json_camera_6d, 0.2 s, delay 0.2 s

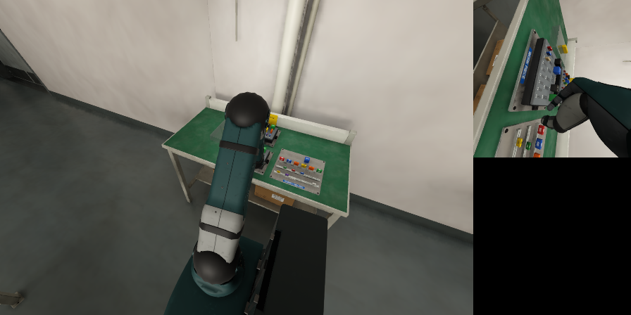R 143 22 960, 59 36 72, -39 -65 65, 6, tips 15 32 124, 16 62 126, 6 44 74. Base. Head -68 46. Camera 1618, 0 -69 -72
{"arm": {"position": [0.143, 0.022, 0.960], "rotation": [-0.708, 0.662, 0.246, -0.386, -0.655, 0.649], "gripper": 0.006, "thumb": [0.015, 0.032, 0.124], "index": [0.016, 0.062, 0.126], "middle": [0.006, 0.044, 0.074]}, "base": [0.000, 0.000, 0.000], "head": [-1.184, 0.804]}

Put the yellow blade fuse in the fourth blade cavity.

{"arm": {"position": [0.143, 0.022, 0.961], "rotation": [-0.708, 0.662, 0.245, -0.387, -0.655, 0.650], "gripper": 0.006, "thumb": [0.015, 0.032, 0.124], "index": [0.016, 0.062, 0.126], "middle": [0.006, 0.044, 0.073]}, "base": [0.122, -0.015, -0.258], "head": [-1.182, 0.804]}
